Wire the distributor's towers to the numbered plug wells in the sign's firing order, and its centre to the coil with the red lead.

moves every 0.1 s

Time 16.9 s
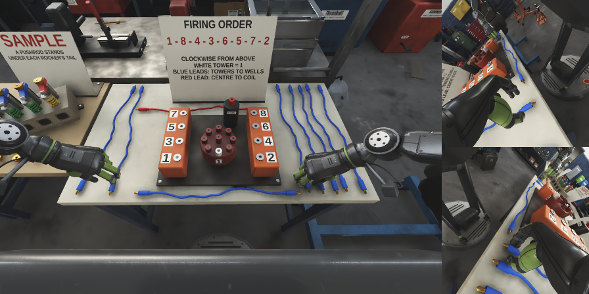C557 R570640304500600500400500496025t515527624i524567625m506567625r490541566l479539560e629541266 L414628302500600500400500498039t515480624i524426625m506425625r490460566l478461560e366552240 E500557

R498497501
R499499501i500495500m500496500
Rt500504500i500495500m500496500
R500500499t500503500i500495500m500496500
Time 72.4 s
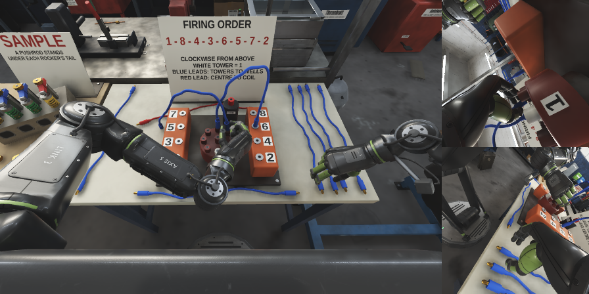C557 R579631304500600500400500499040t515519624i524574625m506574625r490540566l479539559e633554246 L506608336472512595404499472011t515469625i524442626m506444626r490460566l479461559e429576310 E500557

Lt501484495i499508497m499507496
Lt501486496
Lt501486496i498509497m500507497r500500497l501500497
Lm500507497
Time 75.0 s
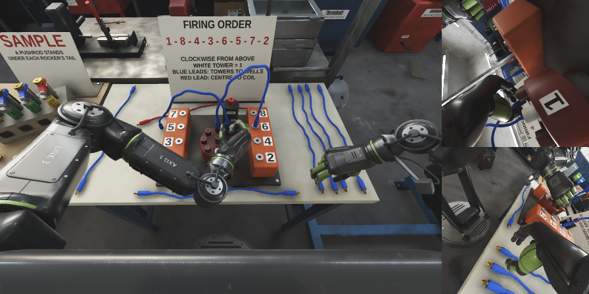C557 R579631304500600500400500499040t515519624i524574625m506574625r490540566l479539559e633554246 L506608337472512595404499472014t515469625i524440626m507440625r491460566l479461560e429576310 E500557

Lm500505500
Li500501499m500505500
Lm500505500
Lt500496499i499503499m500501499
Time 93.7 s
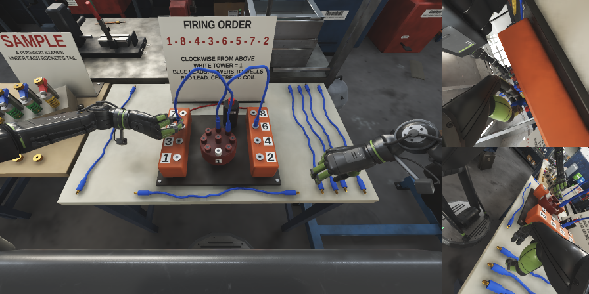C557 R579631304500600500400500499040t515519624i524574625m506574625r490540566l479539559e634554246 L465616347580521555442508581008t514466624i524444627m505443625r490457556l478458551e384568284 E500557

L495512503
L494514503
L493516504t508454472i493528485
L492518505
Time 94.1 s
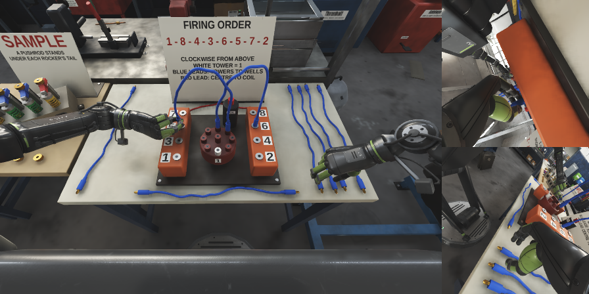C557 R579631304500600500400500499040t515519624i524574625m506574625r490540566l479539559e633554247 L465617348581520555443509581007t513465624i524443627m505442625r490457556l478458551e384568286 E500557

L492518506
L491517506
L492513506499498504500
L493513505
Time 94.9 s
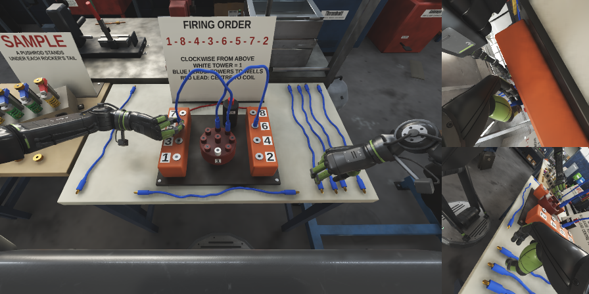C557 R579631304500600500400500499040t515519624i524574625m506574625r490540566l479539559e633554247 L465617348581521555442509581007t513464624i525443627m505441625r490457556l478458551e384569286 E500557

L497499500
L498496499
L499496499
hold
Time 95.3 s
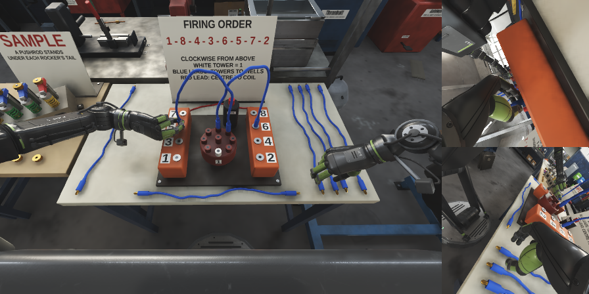C557 R579631304500600500400500499040t515519624i524574625m506574625r490540566l479539559e634554245 L466617346580523556441508581007t515465624i525443627m506441625r490457556l478458551e384567283 E500557

L498496499
hold
L498497499t504464482i494522490m499518490
L498498499t501487496i498508498m500506498
Lt500501500i501499500m499499500
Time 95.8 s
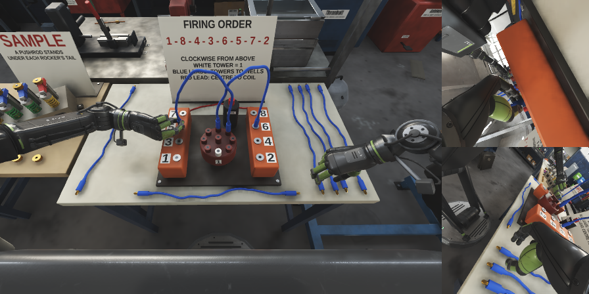C557 R579631304500600500400500499040t515519624i524574625m506574625r490540566l479539559e634554245 L465617346580522556441508581009t515465624i523442627m507441625r490457556l478458551e383567283 E500557

Lt500503500i502497500m499497500
L498499499t500504499i500495499m499495499
L497499497t499515499i500483498m500484499r500502504l500502504
L495498495t500515500i498483498m500483499r500501504l500501503
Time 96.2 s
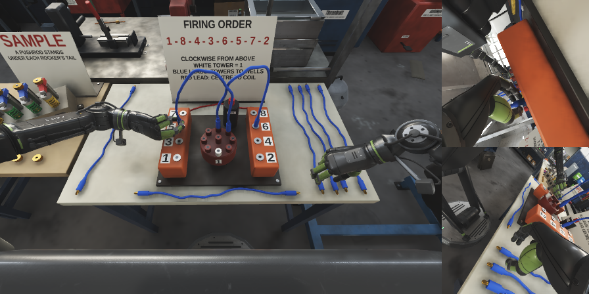C557 R579631304500600500400500499040t515519624i524574625m506574625r490540566l479539559e634554245 L465616346580522556441508580021t515471624i525436626m506434625r490457556l478458551e383567283 E500557

L490494491497499501500t500511500i499489499m500490500r500502507l501502506
L485491487494498503500t500503501m500499501
L479491481491496505500i500501500m500502500r500500504l500500503
L474493476489494506500i500501500r500500502l500500502
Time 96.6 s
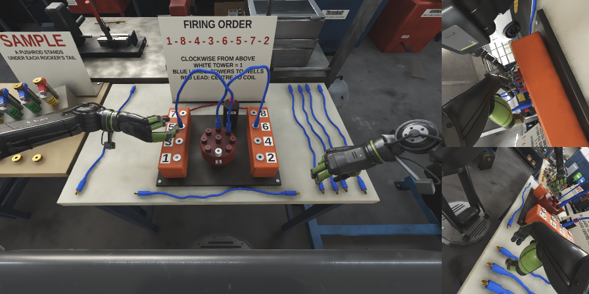C557 R579631304500600500400500499040t515519624i524574625m506574625r490540566l479539559e634554245 L459614341576530557438512577042t515481624i524424625m506425626r490459563l478460557e378563276 E500557

L472495475487493507500r500500502l500500502
L472497476486493507500
L473500477486493507500r500500502
L474502479487494508500l501501501
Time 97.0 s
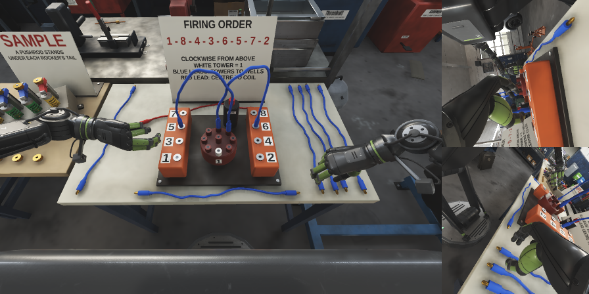C557 R579631304501600500400501499040t515519624i524574625m506574625r490540566l479539559e634554246 L446613331566549557428519567041t515481625i524425625m506425625r490459565l478460559e371556263 E500557

L474503479486494508500
L474504480486493508500
L473505481487493508500
L472506483487494508500
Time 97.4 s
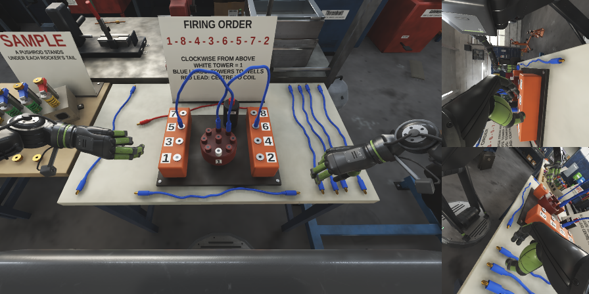C557 R579631304501600500400501499040t515519624i524574625m506574625r490540566l479539559e634554246 L434616322553568551419522554041t515481625i524425625m506425625r490459566l479461560e368553252 E500557

L472507484486494509500
L471508486486493509500
L470509487487493509500
L469509488487494509500
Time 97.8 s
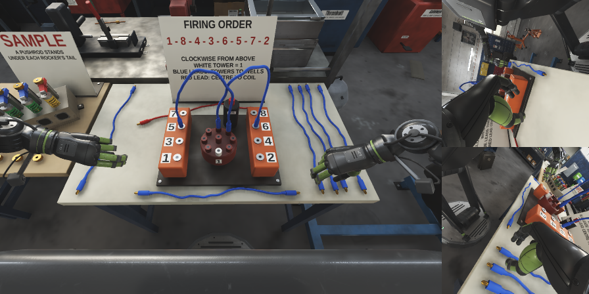C557 R579631304501600500400501499040t515519624i524574625m506574625r490540566l479539559e634554246 L421621316538583540411521541041t515481625i524425625m506425625r490459566l479461560e367553245 E500557

L468508489488494509500
L468508489488494510500
L468507489487493510500
L468506489487493510500
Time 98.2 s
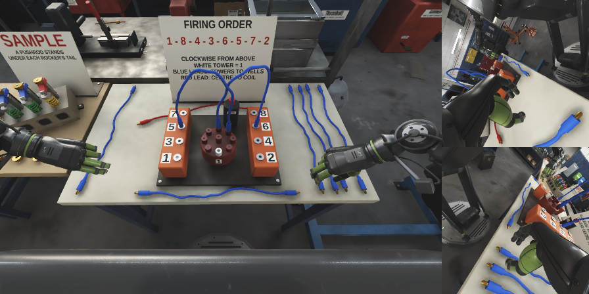C557 R579631304501600500400501499040t515519624i524574625m506574625r490540566l479539559e634554246 L406625311523594526405515529041t515481625i524425625m506425625r490459566l479461560e366552242 E500557

L469505489488493510500
L472504489488493510500
L477503489489494509500
L481504490490495507500
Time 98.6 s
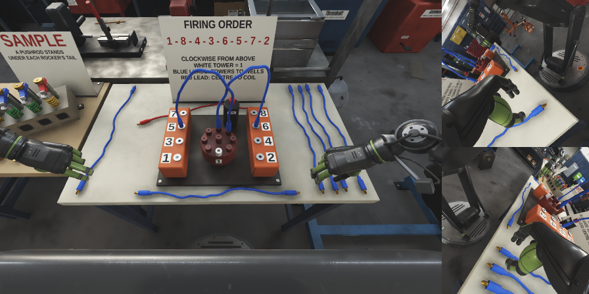C557 R579631304501600500400501499040t515519624i524574625m506574625r490540566l479539559e634554246 L393627305507599510402505517041t515481625i524425625m506425625r490459566l479461560e366552240 E500557

L487507493492495506500
L493509495494496505500
L497506497496498503500
hold
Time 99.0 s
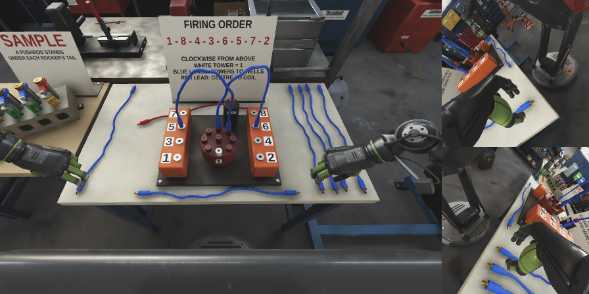C557 R579631304501600500400501499040t515519624i524574625m506574625r490540566l479539559e634554246 L388631303500600500401500511041t515481625i524425625m506425625r490459566l479461560e366552242 E500557

hold
hold
hold
L501507501t500494499i500505500m500504500
L501514502
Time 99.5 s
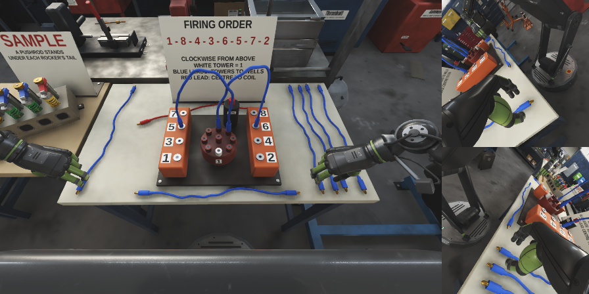C557 R579631304501600500400501499040t515519624i524574625m506574625r490540566l479539559e634554246 L388632303500600500401500511039t515480625i524426625m506426625r490459566l479461560e366552243 E500557

L501515501m500504500
L501514501501501500500t500497500i500505500m500504500
L501511500t500498500m500504500
L501507500t500503500i500504500m500504500
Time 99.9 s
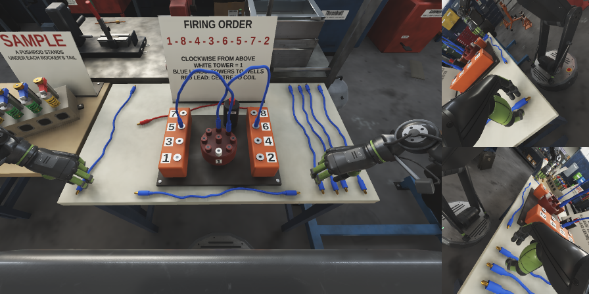C557 R579631304501600500400501499040t515519624i524574625m506574625r490540566l479539559e634554246 L389638304500600501401500512028t515475624i524432625m506431625r490459566l479461560e367553246 E500557

L500504499i500505500m500504500
Lm500504500
Li500505500m500504500
Li500505500m500504500
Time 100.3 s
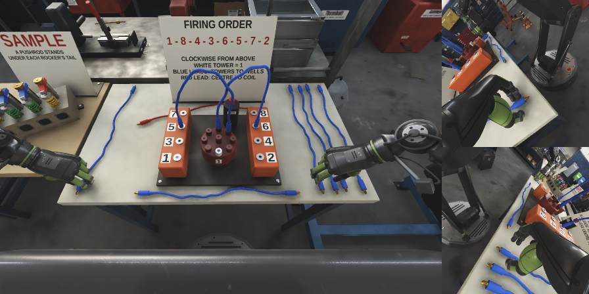C557 R579631304501600500400501499040t515519624i524574625m506574625r490540566l479539559e634554246 L389640303500600501401500512026t515478624i524437625m506436625r490459566l479461560e367554247 E500557

Li500505500m500504500
Li500505500m500504500
Li499505500m500504501
Li499500500m501504501
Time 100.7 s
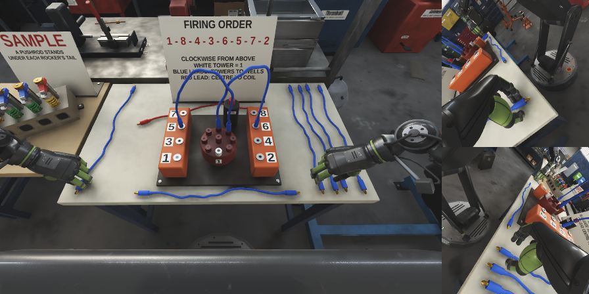C557 R579631304501600500400501499040t515519624i524574625m506574625r490540566l479539559e634554246 L389640304500600501401500512021t515478624i524443626m506441625r490459566l479461560e367554247 E500557

Lm501505500
Lm500506500
Lm500506500
Lt500494500i500503499m500502499r500500499l500500499
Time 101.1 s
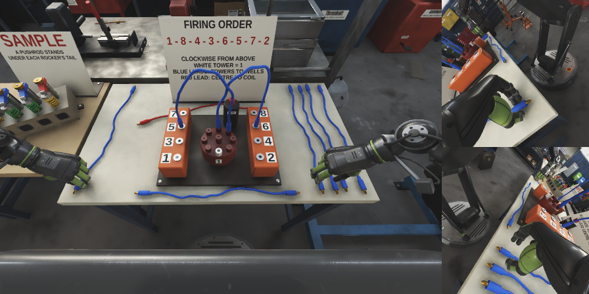C557 R579631304501600500400501499040t515519624i524574625m506574625r490540566l479539559e634554246 L389640304500600501401500512019t515478624i523442626m506447626r490459566l479461560e367554247 E500557

Lt501489499i500506499m500503498r500500497l500500498
Lt501486498i499508498m499504497l501500497
Lm499505497r500500497
Lt500489497i499506498m499508496r500500497l501499497
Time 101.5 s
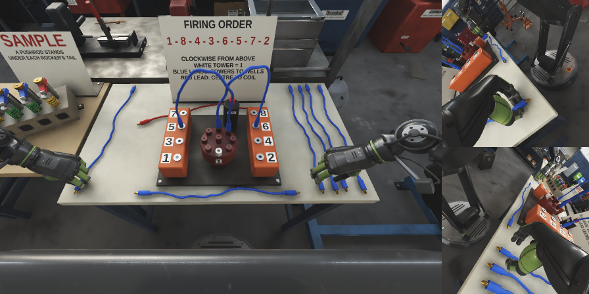C557 R579631304501600500400501499040t515519624i524574625m506574625r490540566l479539559e634554246 L389640304500600501401500512010t516472624i523446625m506447625r490459563l479461557e367554247 E500557

Lr500500497
Lr500500497l500500498
L501498495500499500500r500500497l500500498
L501497489500498500500
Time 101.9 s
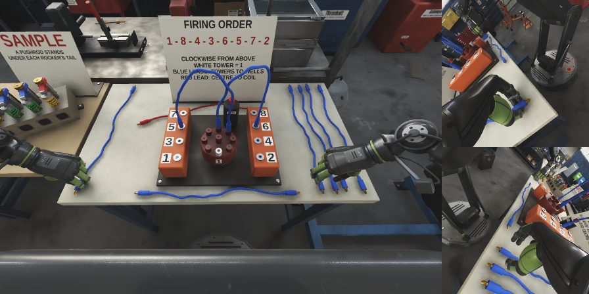C557 R579631304501600500400501499040t515519624i524574625m506574625r490540566l479539559e634554246 L389639303500600500401500512010t515473624i523447625m506448625r490460560l479461554e367554246 E500557

L500497479500496500500r500499497l500499498
L500497469500495500500
L500497464500494500500
L501498465500494500500m500506498r499499499l500499499
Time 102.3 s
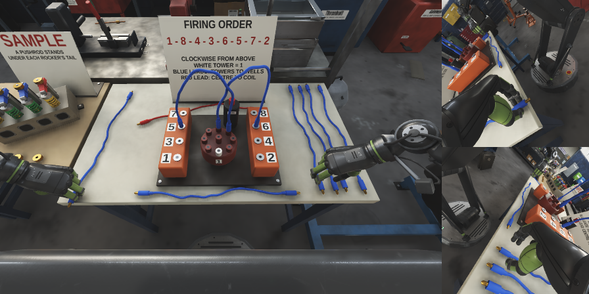C557 R579631304501600500400501499040t515519624i524574625m506574625r490540566l479539559e634554246 L389639291499600501400499505010t515473624i523447625m506448625r490459557l479460552e366551233 E500557

L501499472500495499500
L501500481500496499500
L500500491r500499499l500499499
L500499497
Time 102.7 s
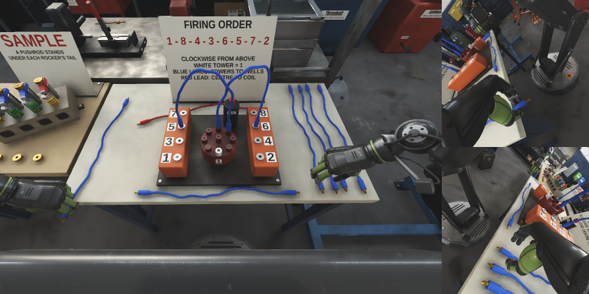C557 R579631304501600500400501499040t515519624i524574625m506574625r490540566l479539559e634554246 L389639283500600501400500499010t515473624i523447625m507448626r490458557l478459552e367549225 E500557

Lm499507496
hold
hold
L500500500t500493499i499503499m499504498
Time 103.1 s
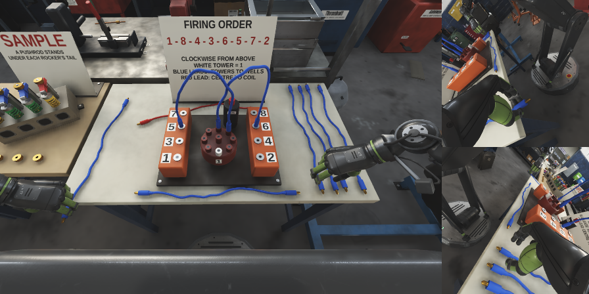C557 R579631304501600500400501499040t515519624i524574625m506574625r490540566l479539559e634554246 L389639283500600501400500499010t515473624i523447625m507448625r490457556l478458551e367549225 E500557

L499501500499500500500t500499500i500501500m500501500
L498502500498499500500t500502500i500498500m500498500
L497503500498499500500t500503500i500496500m500496500
L497503500498499500500t500507499i500488500m500488499r500501501l500501501
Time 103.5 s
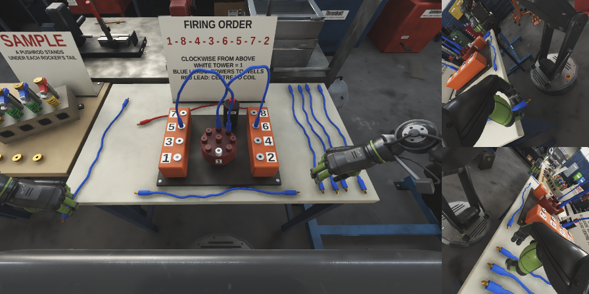C557 R579631304501600500400501499040t515519624i524574625m506574625r490540566l479539559e634554246 L388640283500600498400500498014t515475624i523446625m507446626r490457556l478458551e367550226 E500557

L498503500498499500500t500507500i500486501m500483500r500503503l500500503
L499502500t500502500i500488501m500486500r500502506l500501504
Lt500496500m500493500r500501504l501503504
Lt500495500r500500503l501502505
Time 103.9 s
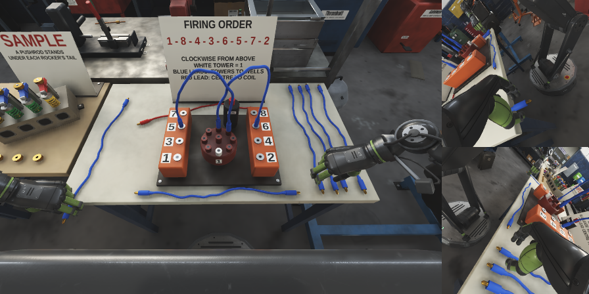C557 R579631304501600500400501499040t515519624i524574625m506574625r490540566l479539559e634554246 L387641283501600497400500497033t515479624i523432626m507430625r490460561l478460555e367550228 E500557

Lr500500502l500500503
Lr500500502l500500503
Lr500500502
Lm499500500r500500502
Lr500500502l501500501
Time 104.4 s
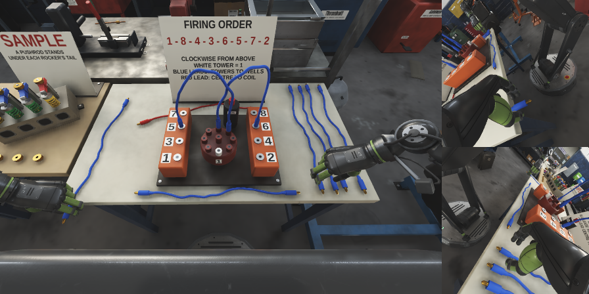C557 R579631304501600500400501499040t515519624i524574625m506574625r490540566l479539559e634554246 L387641283501600497400500497030t515476624i523431626m506430625r490460564l478461559e367550228 E500557

L500499500500501501500t500496500i500506499m500505500r500500502
L497501500499505501500i500506500
L495503500499508500500
L497502500500506500500t500497500i500504500m500505500
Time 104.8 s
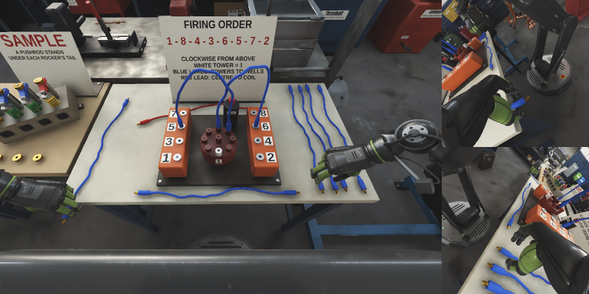C557 R579631304501600500400501499040t515519624i524574625m506574625r490540566l479539559e634554246 L386642283500600496400500503022t515472624i523437625m507435625r490460566l479461560e367550230 E500557

Lt500497500i500505500m500505500
L500499499500501500500i500505500m500505500
Lt500497500i500505500m500505500
Lt500497500i500506500m500505500
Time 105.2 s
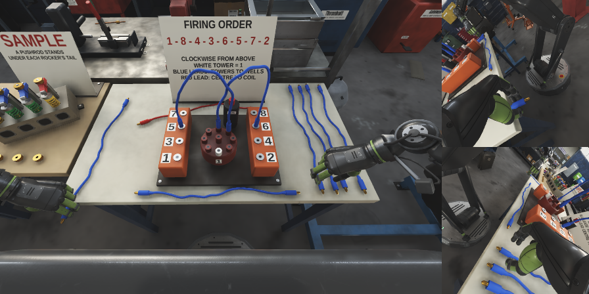C557 R579631304501600500400501499040t515519624i524574625m506574625r490540566l479539559e634554246 L386642283500600496400500506013t515470624i524442626m507441625r490460566l479461560e366550230 E500557

Lt500501500i500504500m500505500
Lt500499500i500502500m500501500
Lt500492498i499503498m499502498r500500499l500500499
Lt501486496i499504497m499503497r500500497l500500497
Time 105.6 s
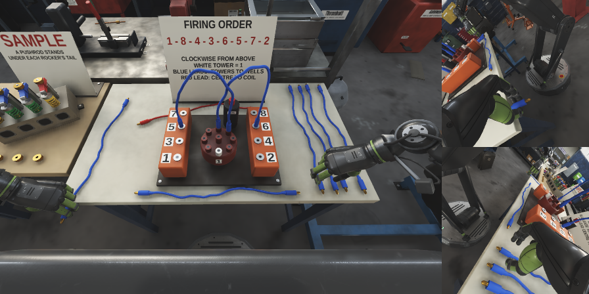C557 R579631304501600500400501499040t515519624i524574625m506574625r490540566l479539559e634554246 L386642283500600496400500506011t515470624i524444626m506443625r490460565l479461559e367550230 E500557

Lt502484495i499506497m499505497
Lt502486496r500500497
Li498508498m500506498r500500497l501499498
Lt501490497i499506498m500505498r500500498
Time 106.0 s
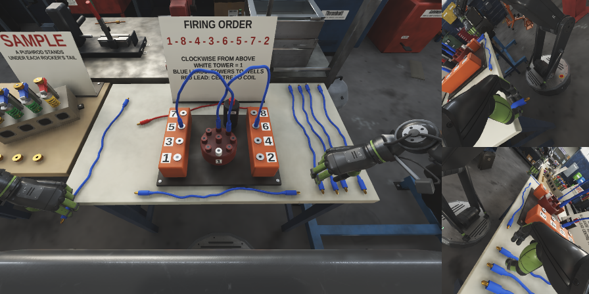C557 R579631304501600500400501499040t515519624i524574625m506574625r490540566l479539559e634554246 L386642283500600496400500506010t515468624i524443626m506443625r490460561l479460556e367550230 E500557

Lt500497499i500502499m500502499r500500501l501500500
Lt500501500i500499500m500499500l500501501
Lt500503500i500496500m500496500
Lt500503500i500496500m500496500
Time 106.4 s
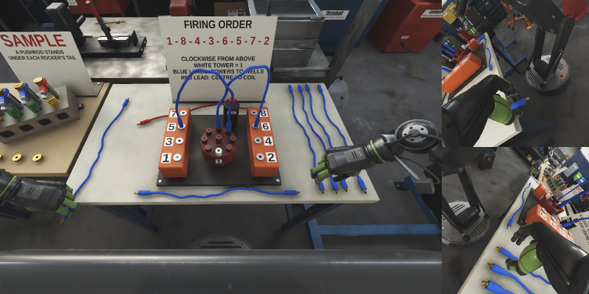C557 R579631304501600500400501499040t515519624i524574625m506574625r490540566l479539559e634554246 L386642283500600496400500506015t515471624i524441625m506441625r490460563l479461557e367550230 E500557

hold
Lt500501500i500495500m500496500r500500501l500500501
Lt500499500i500495500m500496500r500500502l500500502
hold
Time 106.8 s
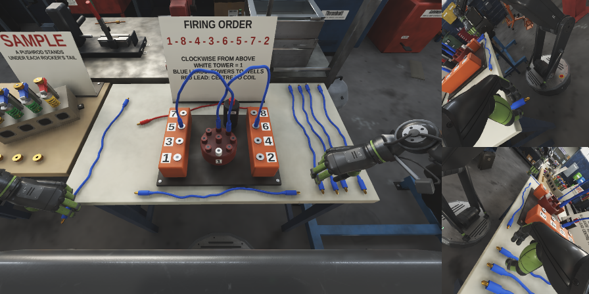C557 R579631304501600500400501499040t515519624i524574625m506574625r490540566l479539559e634554246 L386642283500600496400500506021t515472624i524436625m506436625r490460564l479461558e367550230 E500557

L500498500r500500502l500500502
hold
hold
Lt500501500
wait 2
Lt500496500i500505500m500504500
Lt500496500
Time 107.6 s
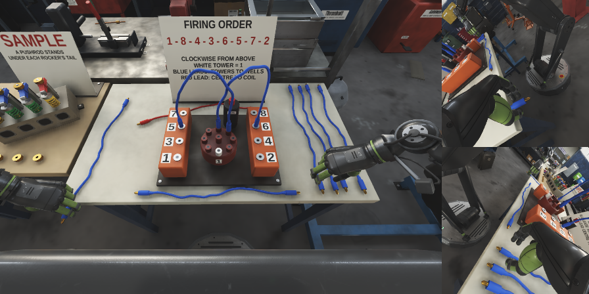C557 R579631304501600500400501499040t515519624i524574625m506574625r490540566l479539559e634554246 L386642283500600496400500506021t515471624i524435625m506435625r490460566l478461559e367550230 E500557

Li500505500m500504500
Lt500497500i499505500m500504500
Li500505500m500504500
Lt500502500i500506500m500504500
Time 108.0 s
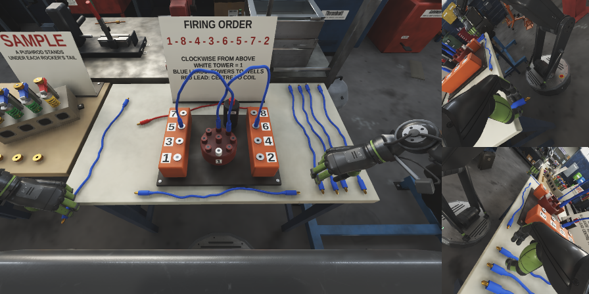C557 R579631304501600500400501499040t515519624i524574625m506574625r490540566l479539559e634554246 L386642283500600496400500506013t515468624i524441626m506440625r490460566l478461559e367550230 E500557

Lt500499500i500502500m500501500
Lt501492498i499503499m500502499r500499499l501500499
Lt502485496i498503498m500503498r500500497l501500497
Lt502484495i498505497m500505497
